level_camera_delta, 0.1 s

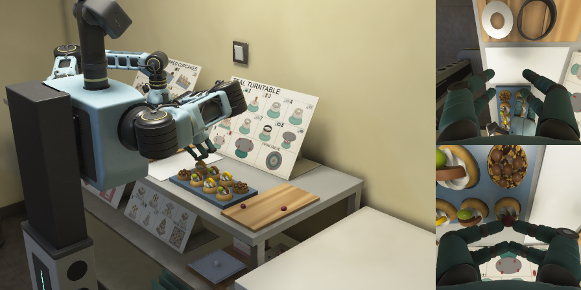R -62 711 1644, 22 96 19, -65 0 76, 10, tips 19 -13 109, 19 13 109, -19 6 108, -19 -5 109. L -210 609 1716, 0 100 0, 76 0 65, 43, tips 19 30 131, 19 -30 131, -19 -30 131, -19 29 131. Base. Camera 774, -1 37 93, 100 1 0

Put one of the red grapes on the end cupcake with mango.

R501503500500500500490t500503498i500494496m500495496r500505496 L500500500500500500499t500500500m500500500r500500500 B500500500
